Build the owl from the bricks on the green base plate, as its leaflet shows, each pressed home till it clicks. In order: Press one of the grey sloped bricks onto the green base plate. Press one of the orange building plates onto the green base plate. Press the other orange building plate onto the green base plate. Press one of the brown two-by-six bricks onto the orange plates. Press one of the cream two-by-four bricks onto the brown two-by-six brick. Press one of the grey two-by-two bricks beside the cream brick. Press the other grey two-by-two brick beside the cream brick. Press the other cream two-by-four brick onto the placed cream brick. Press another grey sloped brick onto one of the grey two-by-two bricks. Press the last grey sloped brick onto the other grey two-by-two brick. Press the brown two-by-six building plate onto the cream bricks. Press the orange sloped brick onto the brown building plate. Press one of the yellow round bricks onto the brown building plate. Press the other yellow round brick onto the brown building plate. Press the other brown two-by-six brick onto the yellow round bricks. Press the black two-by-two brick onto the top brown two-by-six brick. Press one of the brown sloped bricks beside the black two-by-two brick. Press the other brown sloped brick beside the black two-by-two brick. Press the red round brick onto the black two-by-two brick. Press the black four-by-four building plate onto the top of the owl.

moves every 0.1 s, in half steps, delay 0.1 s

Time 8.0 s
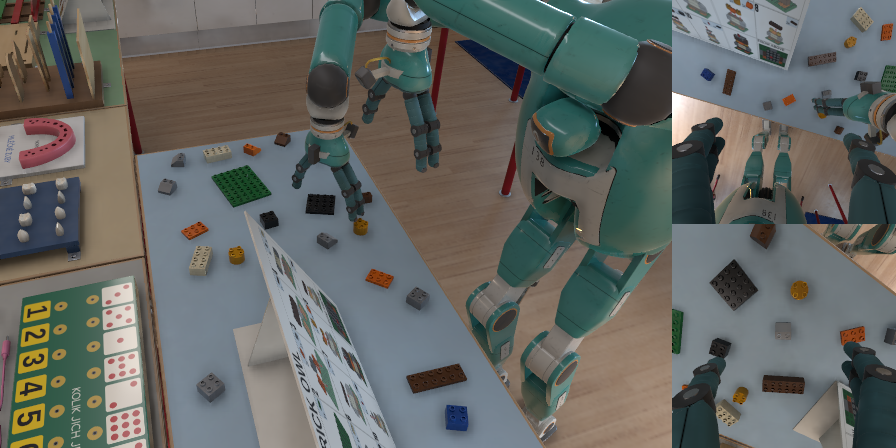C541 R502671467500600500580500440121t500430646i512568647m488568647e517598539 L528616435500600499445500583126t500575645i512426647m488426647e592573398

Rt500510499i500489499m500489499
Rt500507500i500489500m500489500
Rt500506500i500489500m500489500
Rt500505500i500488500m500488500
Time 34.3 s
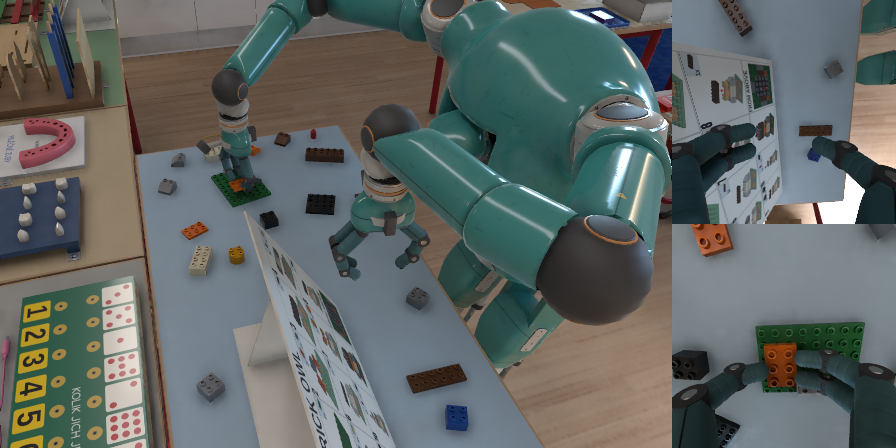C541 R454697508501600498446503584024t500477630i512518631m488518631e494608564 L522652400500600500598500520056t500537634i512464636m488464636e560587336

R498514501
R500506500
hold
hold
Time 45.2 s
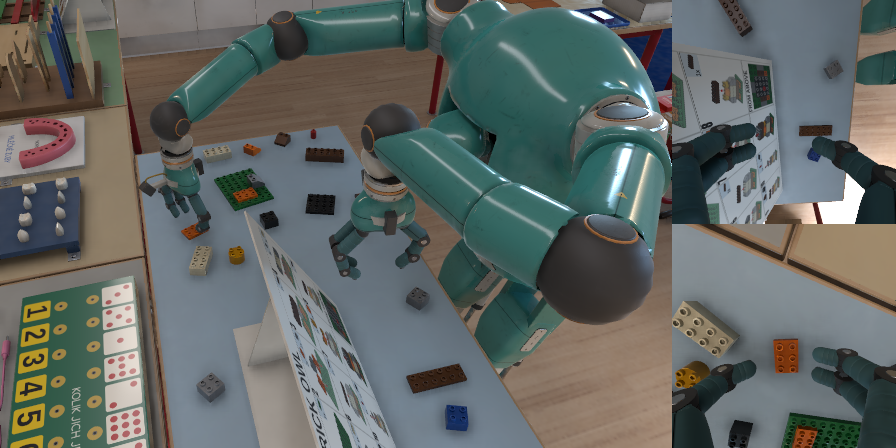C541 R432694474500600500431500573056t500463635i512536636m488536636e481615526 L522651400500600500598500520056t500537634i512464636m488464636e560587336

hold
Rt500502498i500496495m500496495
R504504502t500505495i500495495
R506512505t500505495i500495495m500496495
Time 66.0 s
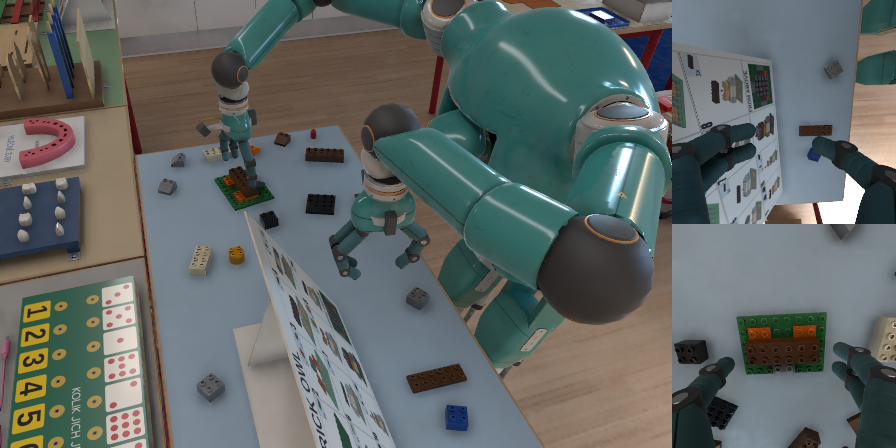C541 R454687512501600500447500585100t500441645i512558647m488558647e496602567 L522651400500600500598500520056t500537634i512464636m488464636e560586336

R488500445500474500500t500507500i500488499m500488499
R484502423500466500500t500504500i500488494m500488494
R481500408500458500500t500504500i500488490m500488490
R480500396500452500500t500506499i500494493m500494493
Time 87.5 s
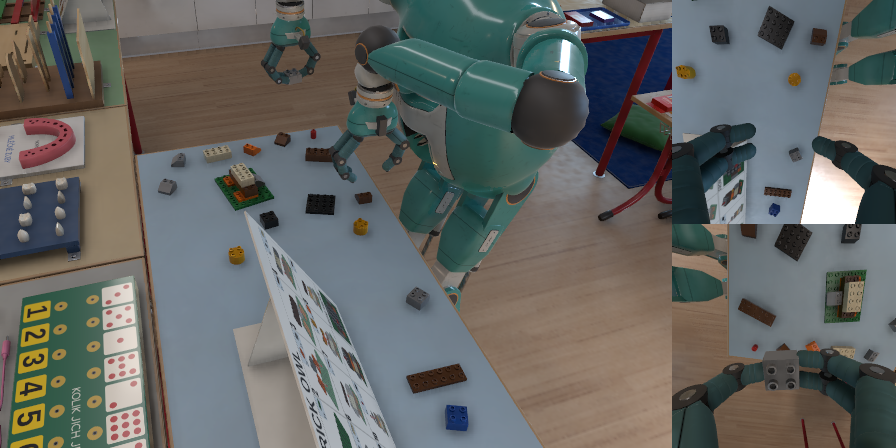C541 R482650545500600500413501450026t500476629i512519630m488519630e467587619 L521652461500600500593500537056t500537634i512464636m488464636e570586405

hold
R498500501i500485492m500486493
R490502493
R478508483
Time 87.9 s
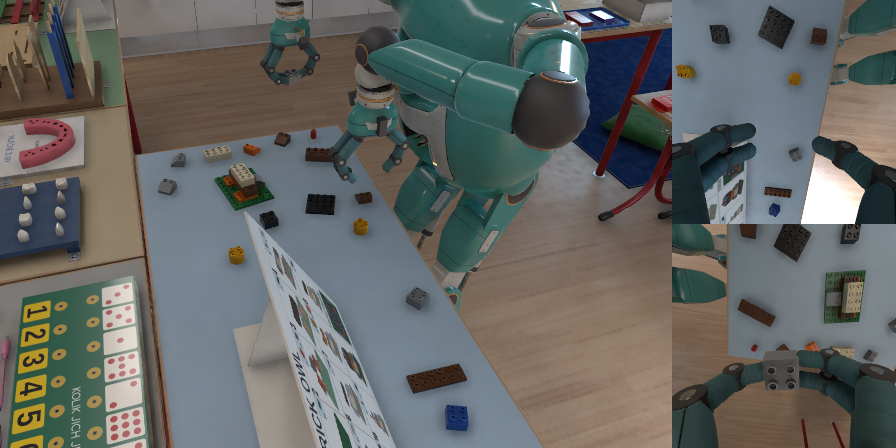C541 R481650545500600500413500450026t500476629i512519630m488519630e467588618 L521651461500600500593500537056t500537634i512464636m488464636e570586405

R458524469
R437540456
R418564443500502500500
R405582432
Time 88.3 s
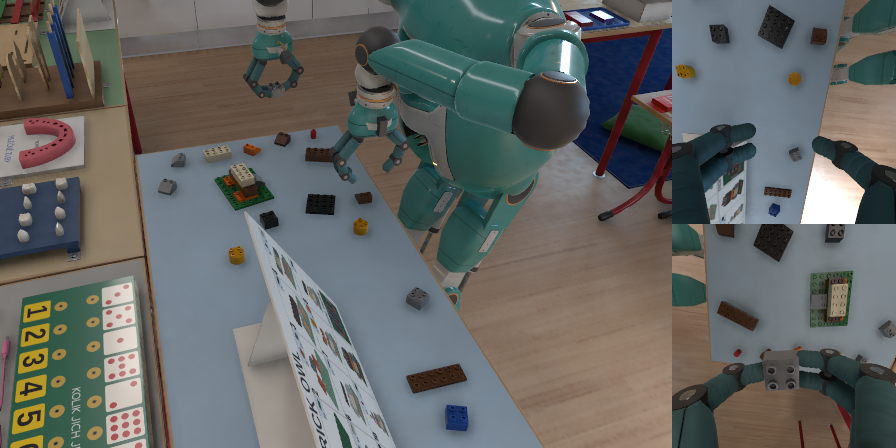C541 R467659536501600501413501451026t500476629i512519630m488519630e463595610 L521651461500600500593500537056t500537634i512464636m488464636e570586405

R410594436
R424598449498502501500e487552443
R447588464
R469572478498500501500
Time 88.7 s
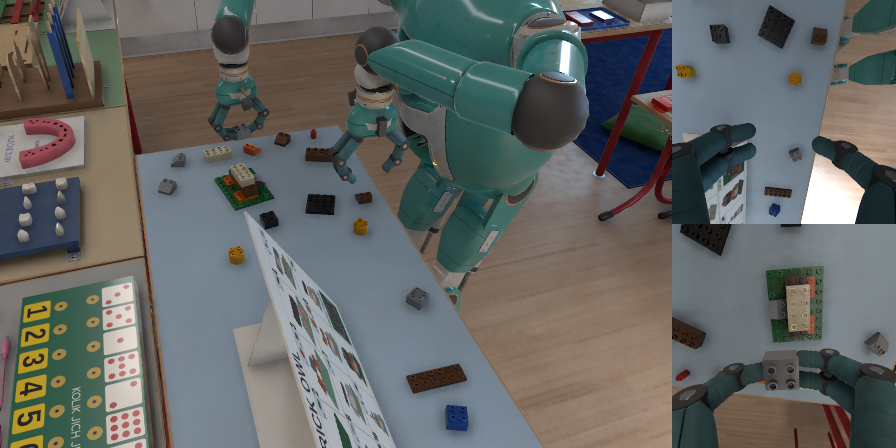C541 R451679525501600501413501451026t500476629i512519630m488519630e459607597 L521652461500600500593500537056t500537634i512464636m488464636e570587405

R487550489
R495530496
R500514500
hold
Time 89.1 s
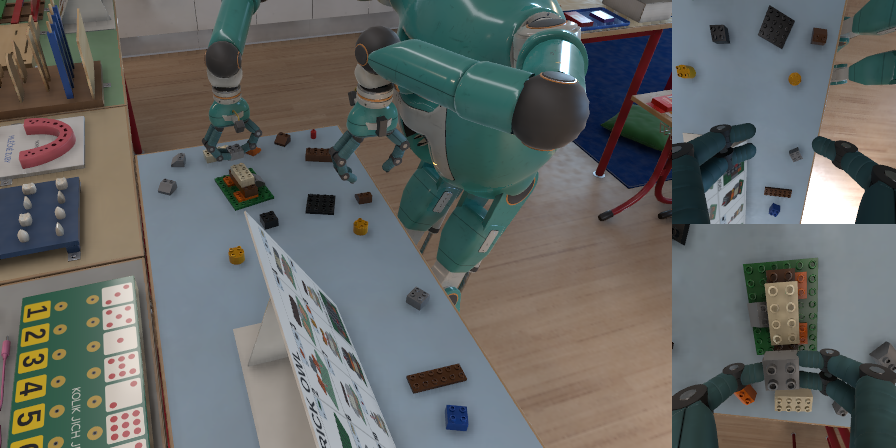C541 R449687524501600500413501451026t500476629i512519630m488519630e459611595 L521651461500600500593500537056t500537634i512464636m488464636e570586405

hold
hold
R496506498500498500500
R492514499501496502500
R493520497
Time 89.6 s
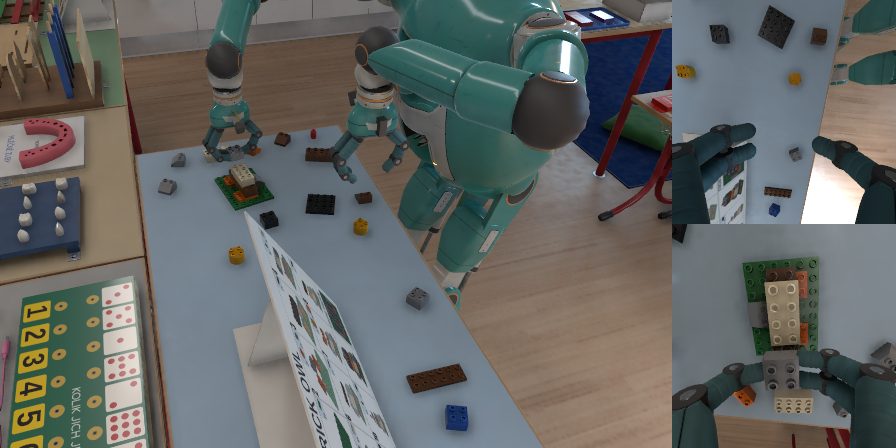C541 R449688524500600501413501450026t500476629i512519630m488519630e459612595 L521651461500600500593500537056t500537634i512464636m488464636e570587405

R496522498
R499516498
R502510499
hold
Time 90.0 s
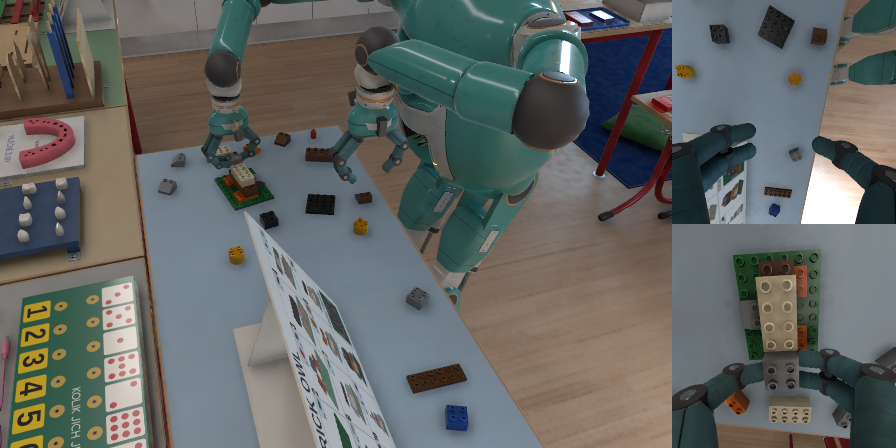C541 R448692523500600501414500449026t500476629i512519630m488519630e459614594 L521652461500600500593500537056t500537634i512464636m488464636e570587405

hold
hold
R499500498
R500502497500498500500
R503504498
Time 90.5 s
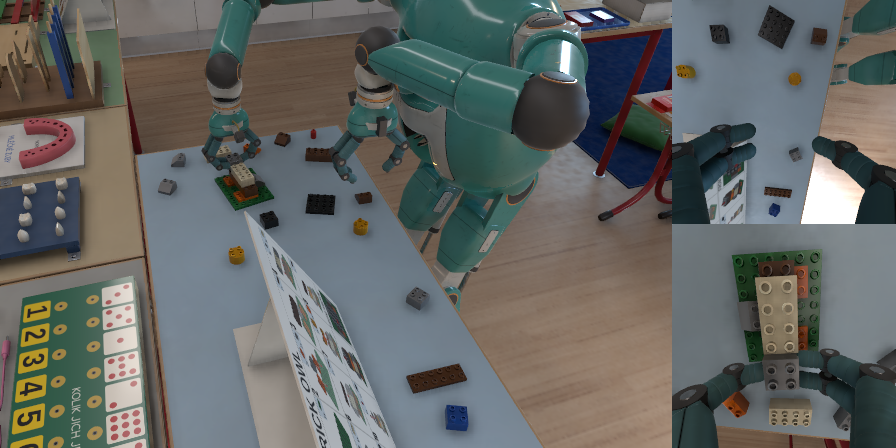C541 R448693523500600501414500449026t500476629i512519630m488519630e459614593 L521652461500600500593500537056t500537634i512464636m488464636e570587405

R502504499
R500504500
R500506500
R500510500503500500500
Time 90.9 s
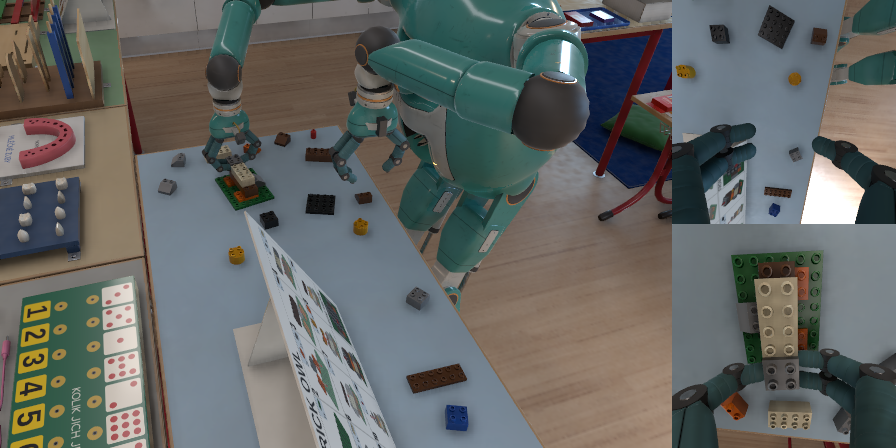C541 R448694523500600501414500449026t500476629i512519630m488519630e460615593 L521652461500600500593500537056t500537634i512464636m488464636e570587405

R500514500507500503500
R502516499508500504500
R502516499505500504500
R501516502502500506500
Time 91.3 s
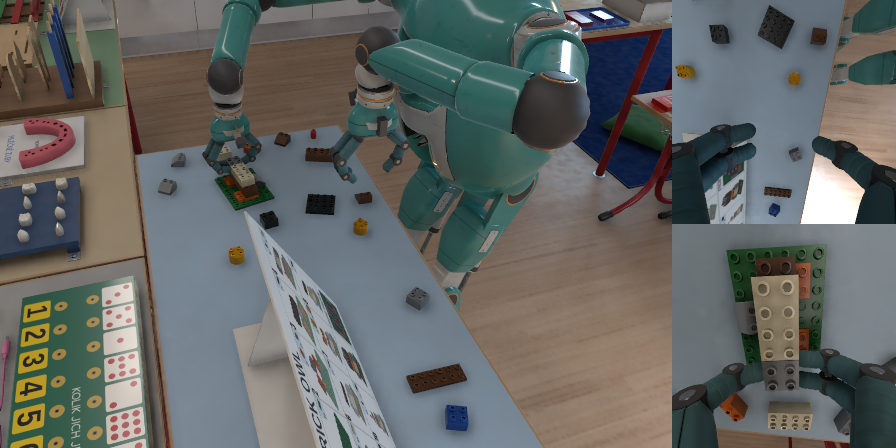C541 R448695523497600505414500449026t500476629i512519629m488519630e459615591 L521651461500600500593500537056t500537634i512464636m488464636e570586405

R501514502499500508500t500517493
R501514502
hold
hold
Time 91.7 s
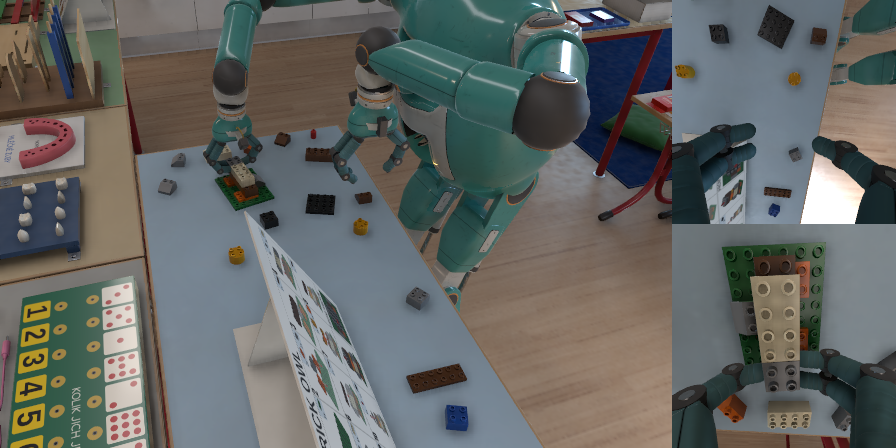C541 R448695523494600504414497449026t500476628i512519629m488519630e459615591 L521652461500600500593500537056t500537634i512464636m488464636e570587405

R501508502500500497500t500508497i500492497m500492497 L504500492500496500500
R498502501501500492500t500500499i500499500m500499500 L512506482500492500500
R498500501t500498500i500501500m500501500 L526518467500486500500
R501500502499500498500t500498500i500503500m500503500 L538532453500480500500
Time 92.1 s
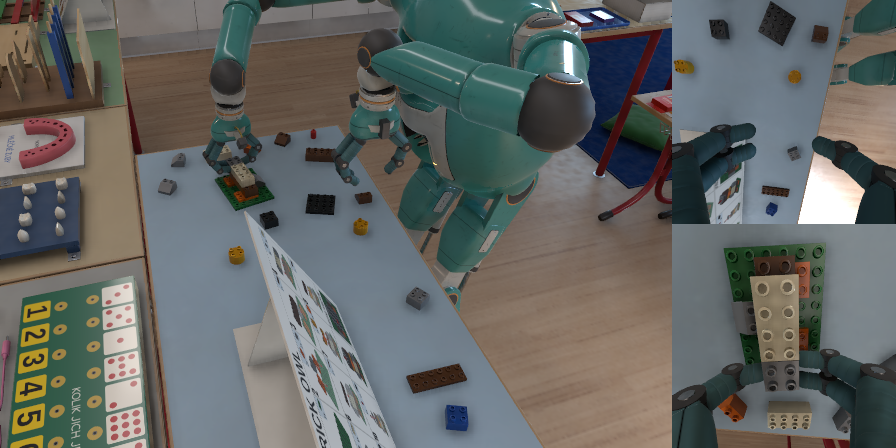C541 R448695523498600504414500449028t500474629i512519630m488519630e459615591 L523653458500600500591500541056t500537634i512464636m488464636e576587403

R501500502496500498500t500497500i500504500m500504500 L552550436500472500500
R501498502495500496500t500493501i500510500m500511500 L563568423500464500500
R500490500496500498500t500489507i500515506m500515506e499488508 L566582421500462500500
R500478500t500492505 L563590423500464500500
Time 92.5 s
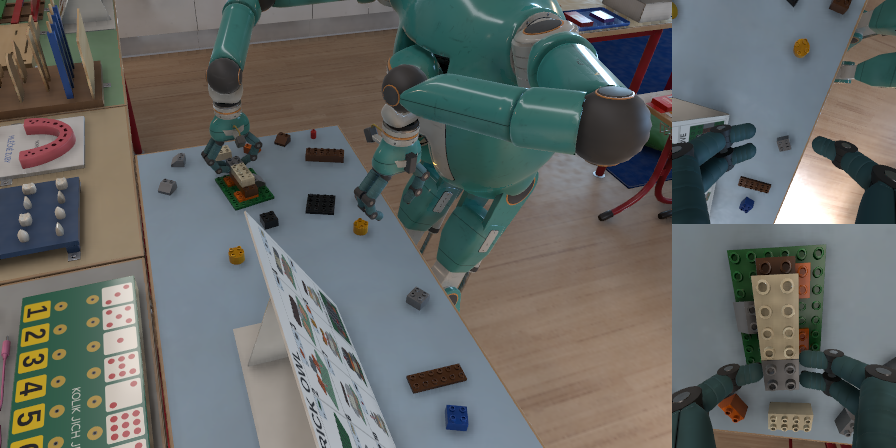C541 R448694523500600502414501449039t500469629i512525630m488526631e459614593 L535665443500600500579500561056t500537634i512464636m488464636e597590400

R498458504499506498500t500496503 L554590434500470500500
R494442512500514500500 L542586448498478501500
R491438521500528500500 L526574467498486501500e514516500
R486448532500542500500 L514558482500492500500e496512498
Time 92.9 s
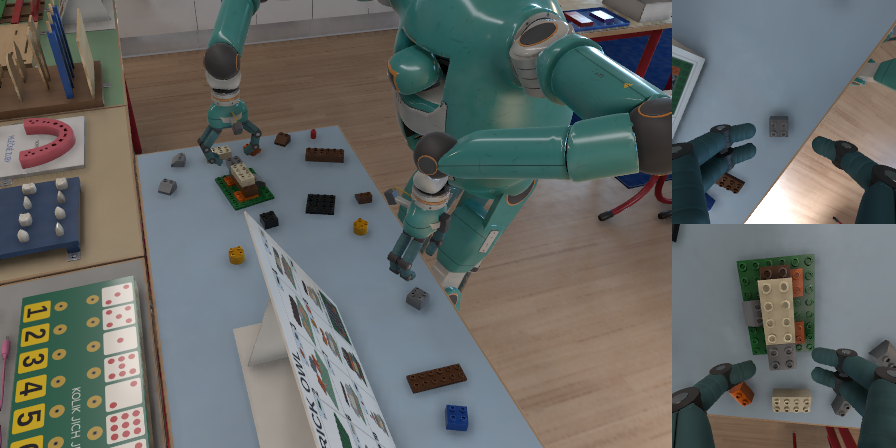C541 R447684525500600501410500456055t500463634i512536635m488536636e459608597 L547685430500600500566500576056t500537634i512464636m488464636e606593400

R479464542499558498500 L506538491500496500500e492512499
R474484553499572498500t500500501 L502524499
R473494559500582500500
R473498561500584500500 L498502501
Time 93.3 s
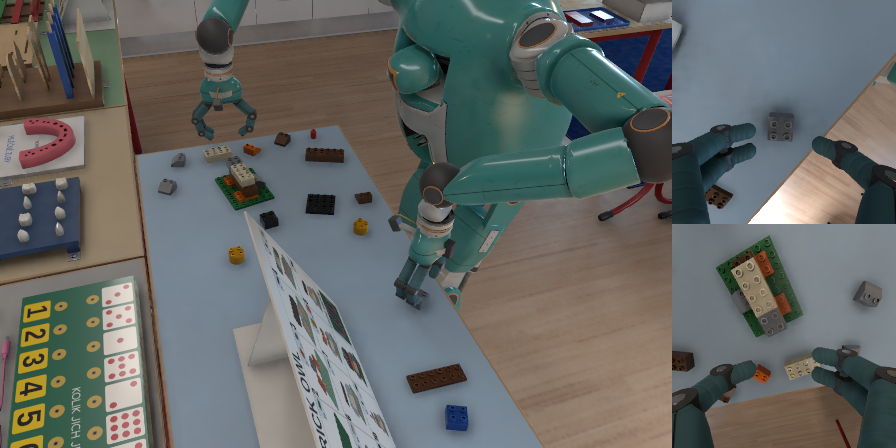C541 R442677535500600500400500503055t500463634i512536636m488536636e461604607 L548692428500600500563500577056t500537634i512464636m488464636e605595400

R471500560500582500500
R473502556500578500500e513486540 L500500500
R478502548500568500500t500499500e512486531
R481500538501554502500
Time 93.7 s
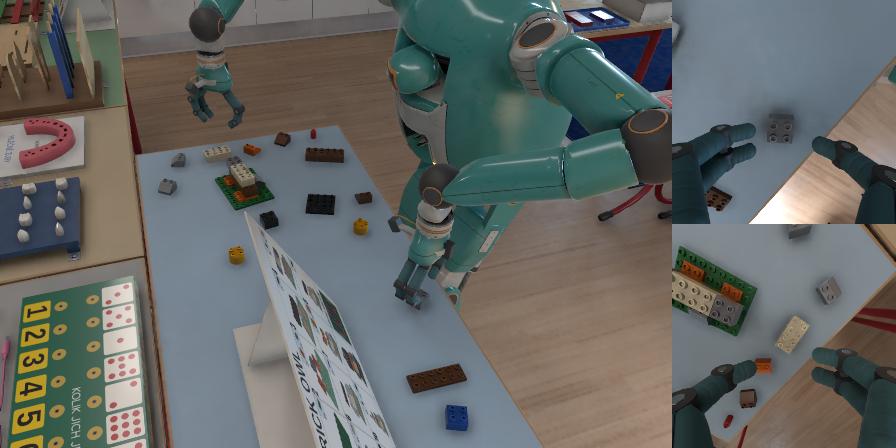C541 R437677548500600500420501560055t500464635i512536636m488536636e465602616 L548693428500600500563500577056t500537634i512464636m488464636e605595400

R489500525500536500500
R493502515500522500500
R496500508
R498500501500502500500
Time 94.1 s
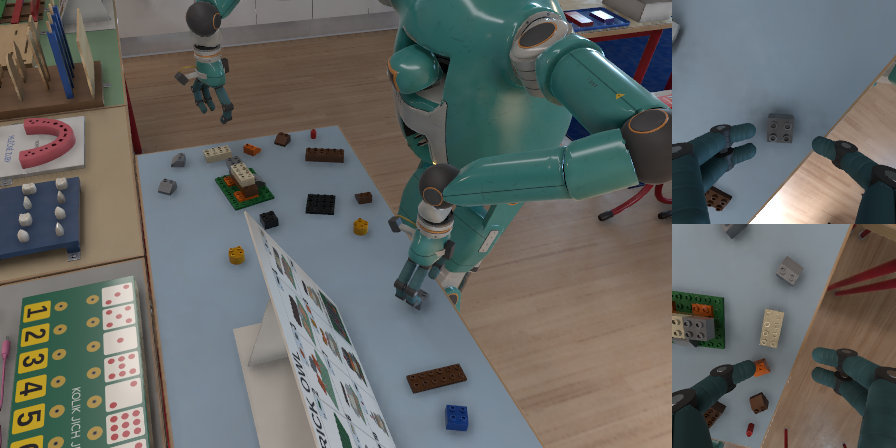C541 R434677553500600500437500578056t500463635i512536636m488536636e466601619 L548692428500600500564500577056t500537634i512464636m488464636e605595400

hold
hold
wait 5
L497506500t500495495i500505495m500505495
L495512496500502500500
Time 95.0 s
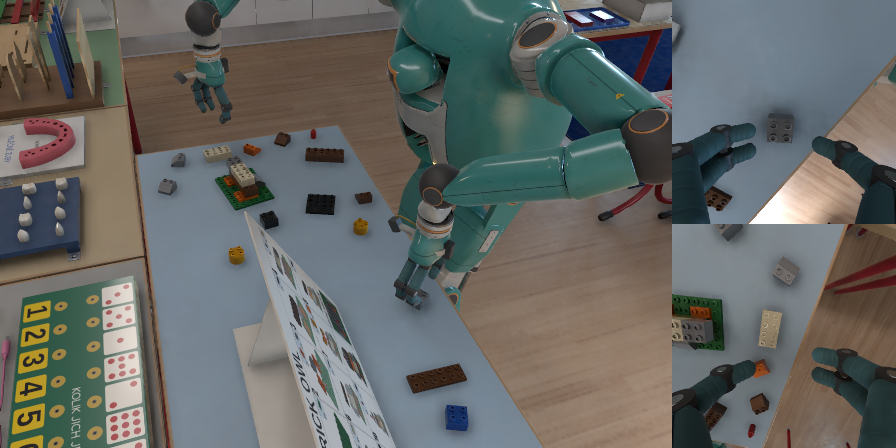C541 R434677553500600500437500578056t500463635i512536636m488536636e466601618 L548692428500600500564500577056t500537634i512464636m488464636e605596400

L495520496i500505496m500505496
L496526498500502500500i500504498m500504498
L499530498i500504499m500504499
L500530500t500499500i500505500m500505500
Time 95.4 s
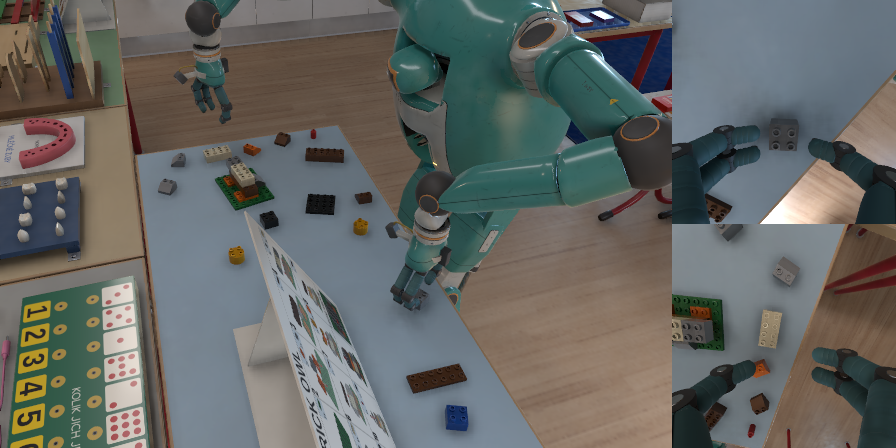C541 R434677553500600500437500578056t500463635i512536636m488536636e466601618 L547697428500600500565500576045t500532629i512470631m488470631e603599399

L500522500t500498500i500505500m500505500
L500512500t500497500i500505500m500505500
Lt500493500i500505500m500505500
Li500505500m500505500
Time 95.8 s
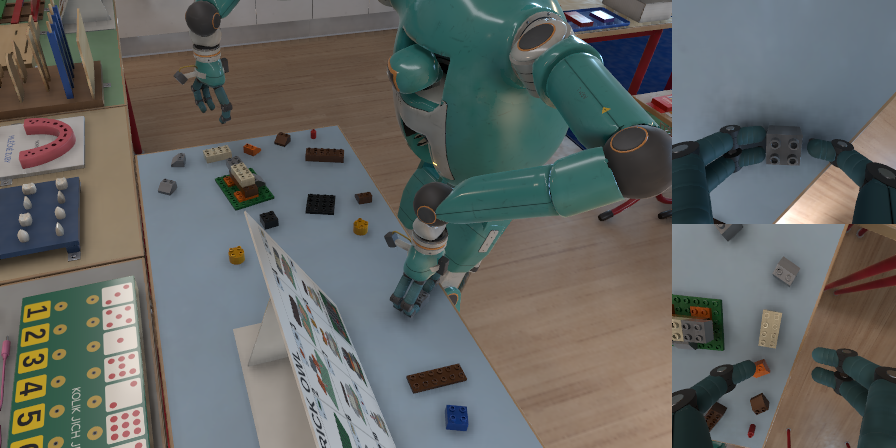C541 R434677553500600500437500578056t500463635i512536636m488536636e466601618 L547701428500600500565500576037t500530629i512476631m488476631e602601399

Li500505500m500505500
Lt500497500i500505500m500505500
Lt500499499i500502499m500502499
L498500501t500492496i500506497m500506497
L493498507t500486493i500511494m500511494
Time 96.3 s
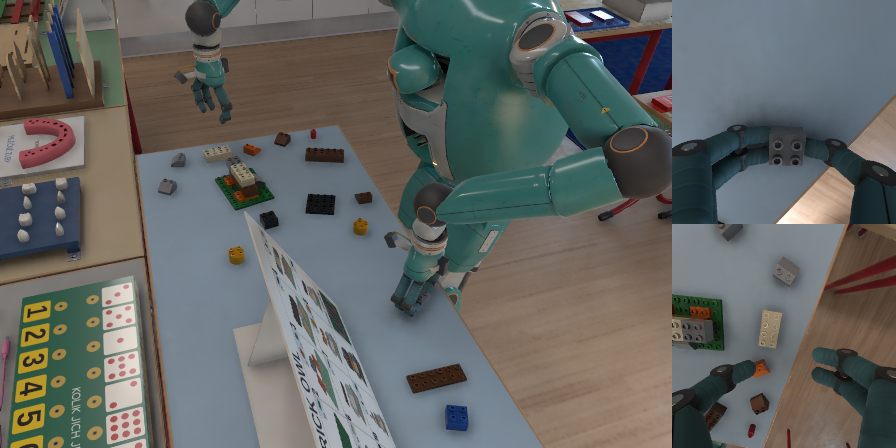C541 R434677553500600500437500578056t500463635i512536636m488536636e466601618 L547701428500600500565500576029t500526630i512480631m488480631e602601399

L483494514500502500500t500484491i500513493m500513493
L466488529500504500500t500483492i500515493m500515493
L450484543500506500500
L433480558500508500500
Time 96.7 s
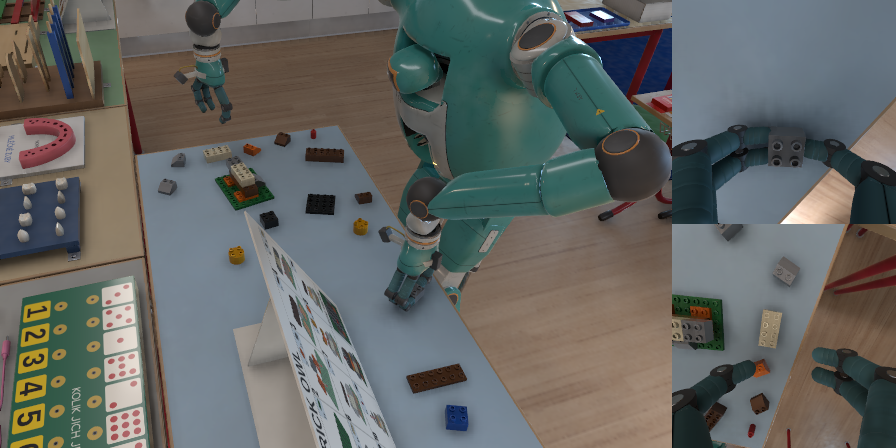C541 R434677553500600500437500578056t500463635i512536636m488536636e466601618 L541700432500600500566500575026t500524629i512481630m488481630e595604399

L418474568500508500500i500514494m500514494
L413472574500510500500e394520517
L411470578500510500500e388514526
R500500500 L411472578500510500500
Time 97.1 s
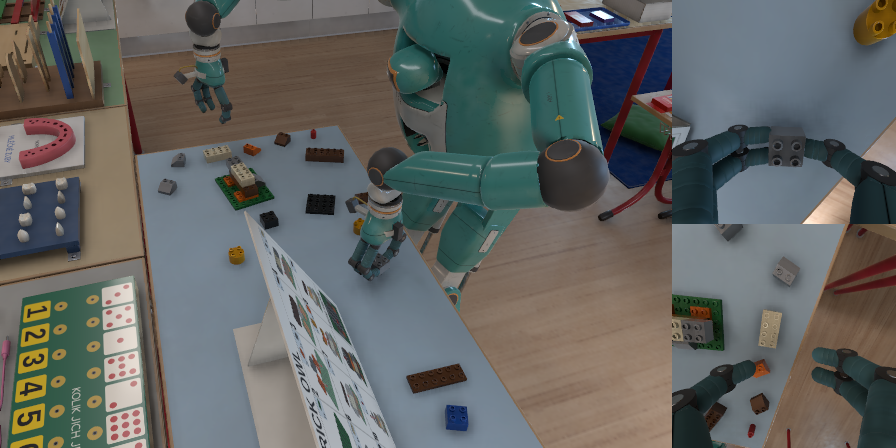C541 R434677553500600500437500578056t500463635i512536636m488536636e466602618 L523694448500600500572500570026t500524629i512481630m488481630e572608403

L408472578500510500500
L410476577500510500500
L410478577500512500500
L411486578500512500500
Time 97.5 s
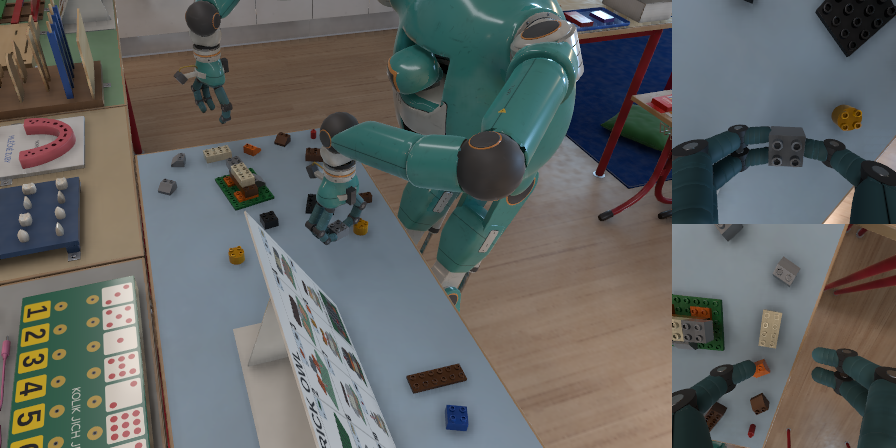C541 R434677553500600500437500578056t500463635i512536636m488536636e466602618 L503688465500600500577500564026t500524629i512481630m488481630e550611414

L411492578501510502500
L410496577501510502500
L410498577500510500500
L413500577500510500500
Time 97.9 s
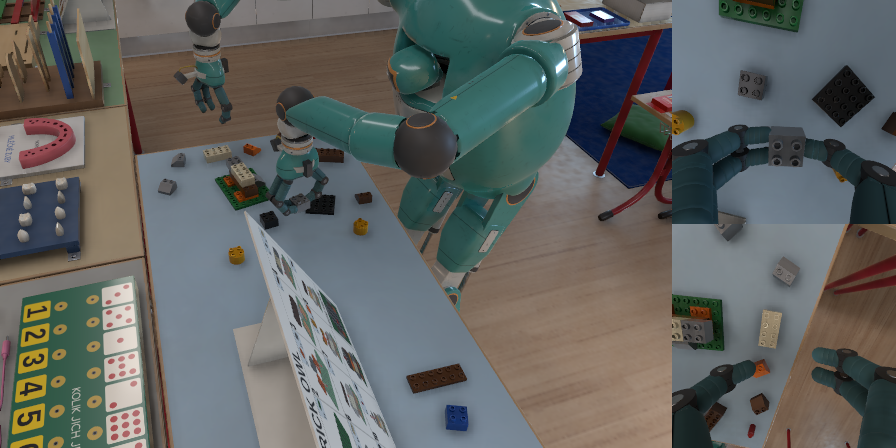C541 R434677553500600500437500578056t500463635i512536636m488536636e466602618 L483686482501600500582499558026t500524629i512481630m488481630e531614432

L415500573501510502500
L428500561501508502500
L443500548501506502500
L462500532500504503500
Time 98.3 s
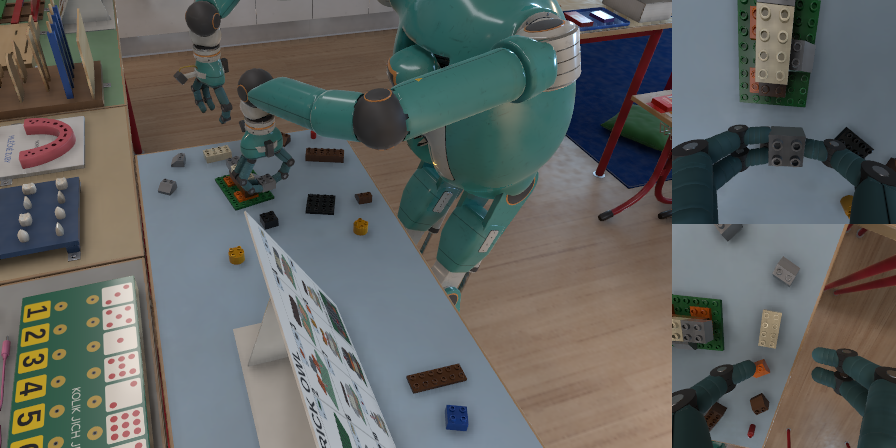C541 R434677553500600500437500578056t500463635i512536636m488536636e466602618 L466686497501600500585499552026t500524629i512481630m488481630e521615451

L477500519
L489500508
hold
hold
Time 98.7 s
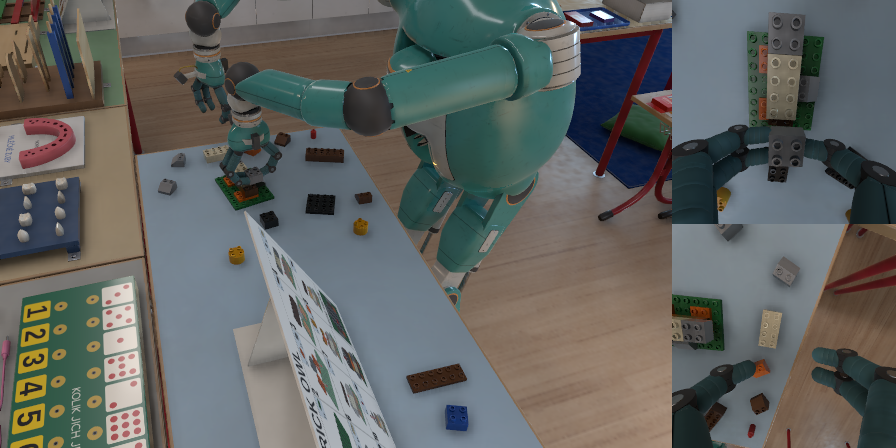C541 R434677553500600500437500578056t500463635i512536636m488536636e466602618 L462686501501600500586500551026t500524629i512481630m488481630e519615456

hold
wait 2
L499500498
hold
hold
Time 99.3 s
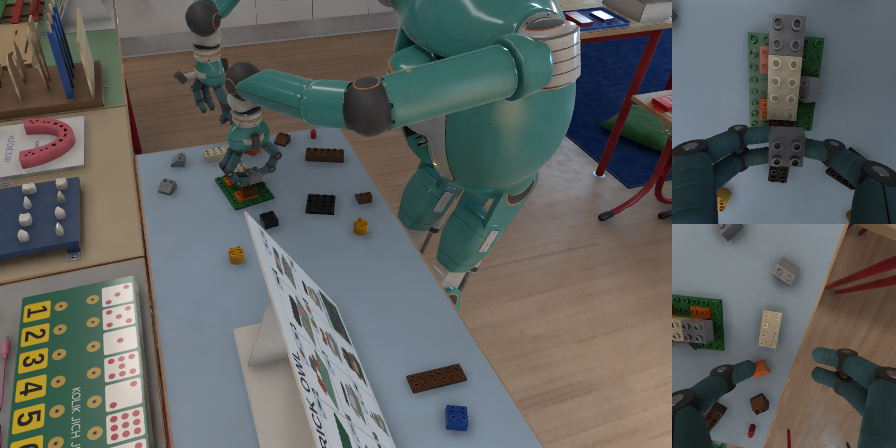C541 R434677553500600500437500578056t500463635i512536636m488536636e466602618 L461686501500600500586500551026t500524629i512481630m488481630e519615456

hold
L496508498
L494516495
L495522496
L497522500
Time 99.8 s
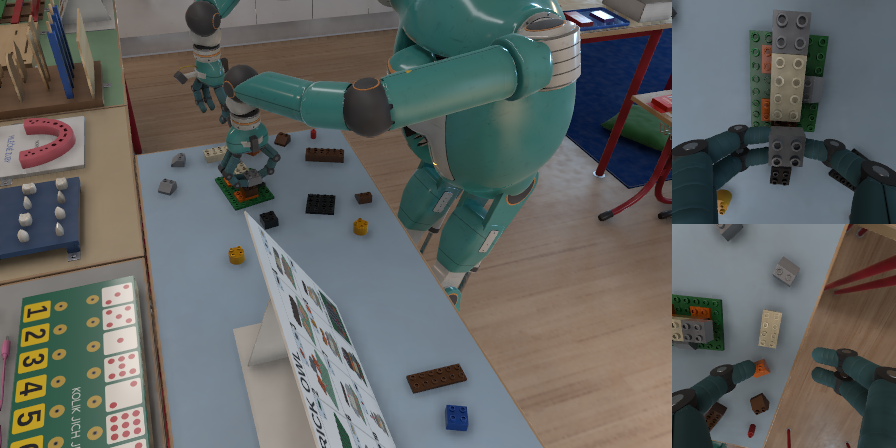C541 R434677553500600500437500578056t500463635i512536636m488536636e466602618 L461689500500600500586500551026t500524629i512481630m488481630e519616457

L498518501
L498510501
hold
hold
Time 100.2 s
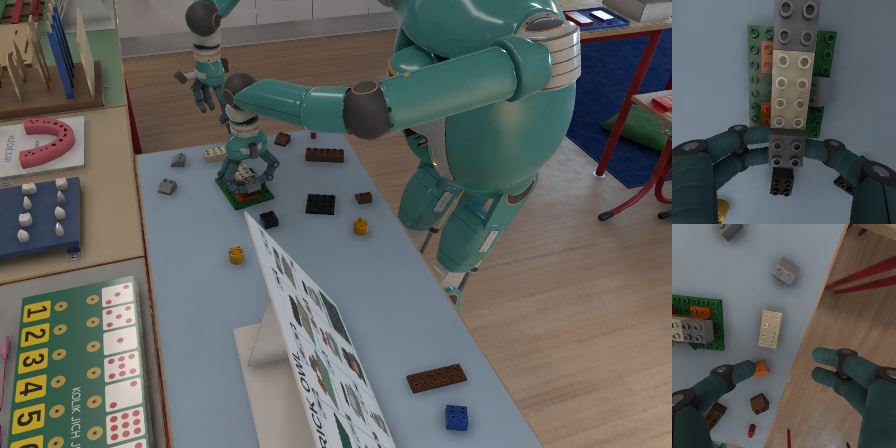C541 R434677553500600500437500578056t500463635i512536636m488536636e466602618 L460692500500600500586500551026t500524629i512481630m488481630e519618458

L500500500
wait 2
L500502503500502500500
hold
L500502503
L498504501
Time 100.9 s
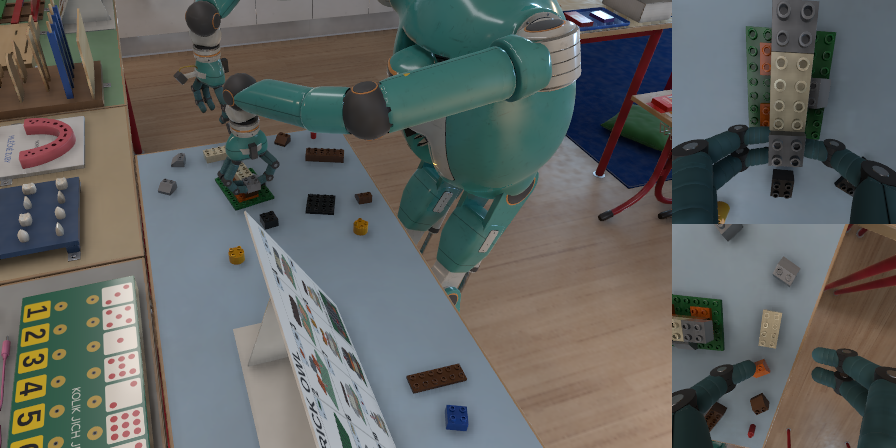C541 R434677553500600500437500578056t500463635i512536636m488536636e466602618 L460692501500600500587500550026t500524629i512481630m488481630e519618458

L498506501
L500506500499500498500
L501510502496500498500
L503516500495500496500
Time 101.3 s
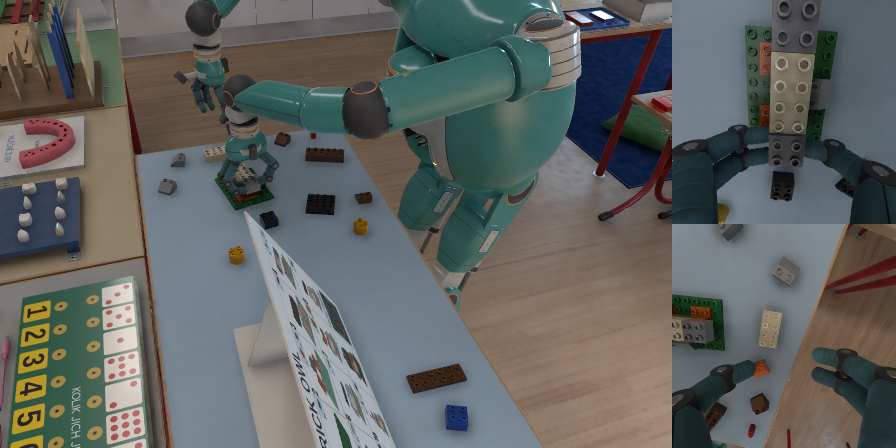C541 R434677553500600500437500578056t500463635i512536636m488536636e466601618 L460693501501600499587500550026t500524629i512481630m488481630e519618460

L503516500495500496500
L503516500493502497500
L503518500493502500500
L503516500493500505500
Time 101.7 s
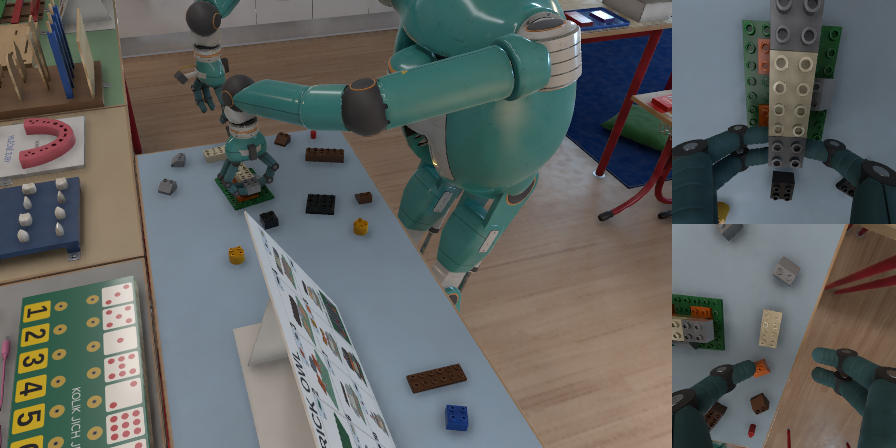C541 R434677553500600500437500578056t500463635i512536636m488536636e466602618 L460694501502600495587501550026t500524628i512481630m488481630e518618462

L503516500
L503516500
hold
hold
R499506491500506500500 L502510499502500496500t500492497i500508497m500508497
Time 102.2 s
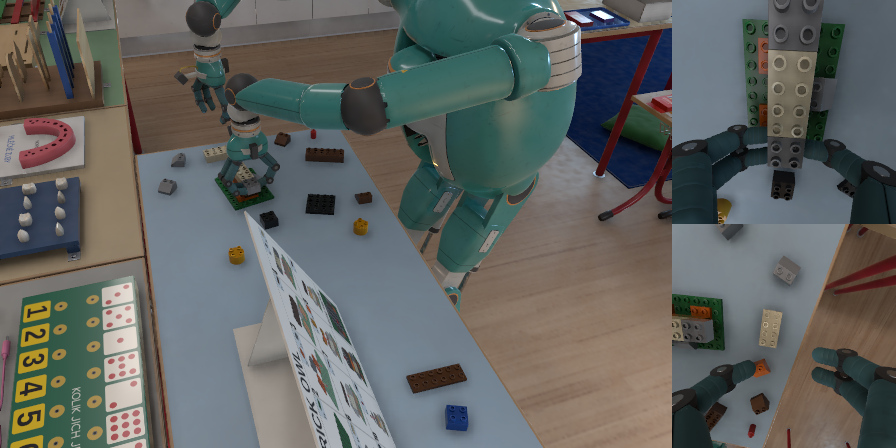C541 R434677553500600500437500578056t500463635i512536636m488536636e466602618 L460694501500600493587504550026t500524628i512481630m488481630e518618462

R497514482500514500500 L502504499505500494500t500500499i500501500m500501500
R497530472500524500500 L502502499505500497500t500502500i500499500m500499500
R497544465500530500500 Lt500503500i500497500m500497500
R499554471500524500500 L502502499504500502500t500503500i500496500m500496500
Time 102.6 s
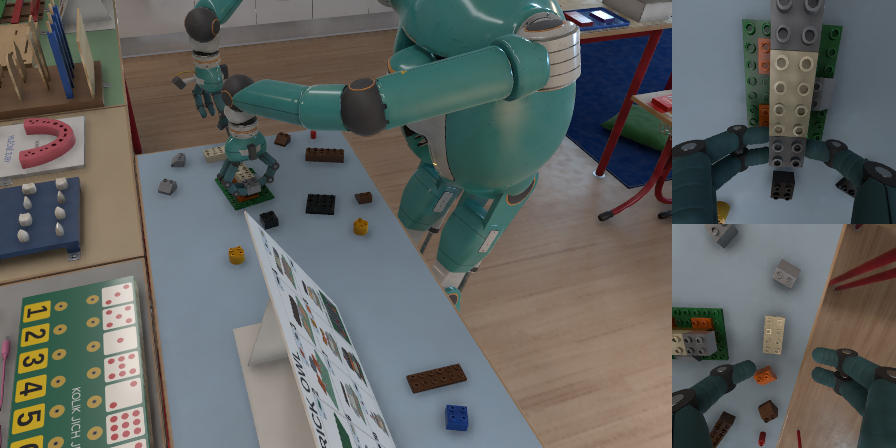C541 R434682548500600500448500585056t500463635i512536636m488536636e463606613 L460694501502600497587500550029t500526628i512480630m488480630e518618461

R500554483500516500500 L502498499507500503500t500507501i500490500m500490500
R500542493 L500488500t500510506i500485506m500485505
R499526498 L500474500t500507505i500488506m500488505
R500512500 L502452499500492500500t500505505
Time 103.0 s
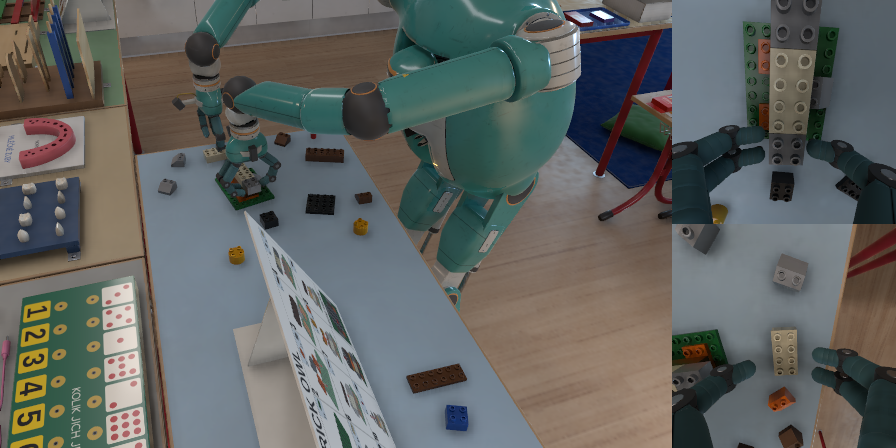C541 R434692545500600500457500590056t500463635i512536636m488536636e463611610 L460692501501600500587499550048t500534631i512469633m488469633e519617458

L505436497500482500500
L510436493500464500500m500499501
L515448487500446500500
L520470483500430500500
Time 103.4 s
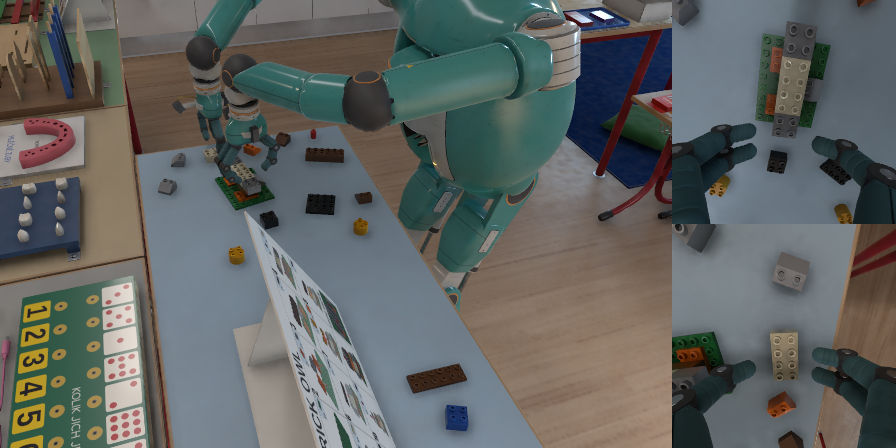C541 R434693545500600500457500590056t500463635i512536636m488536636e463612610 L462679500500600500575500567056t500537635i512464636m488464636e520610453

L523488481502416499500
L523500481500410497500
L523500481499408498500
L525500480500408500500
